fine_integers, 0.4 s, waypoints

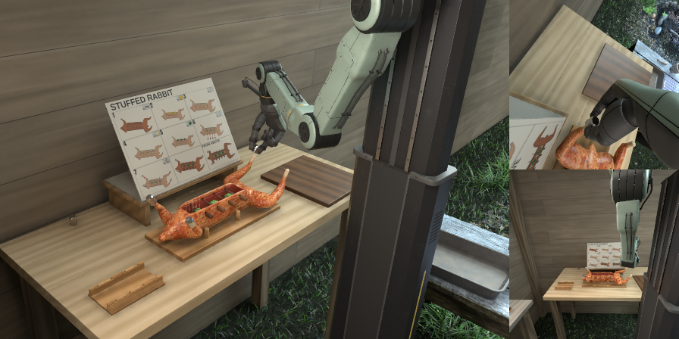R -65 -515 151, 56 -1 -83, -82 9 -56, 9, tips 20 35 149, 21 74 150, 8 53 82, -14 50 73. Base. Camera 1033 629 839, -62 -65 -44, -74 67 4
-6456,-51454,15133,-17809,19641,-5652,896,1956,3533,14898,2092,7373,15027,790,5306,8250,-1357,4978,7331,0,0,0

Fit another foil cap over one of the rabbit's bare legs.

-5264,-51521,13090,-17817,19634,-5648,0,1982,4066,14793,2133,6851,14894,775,5286,8302,-1355,4981,7323,15,3,3
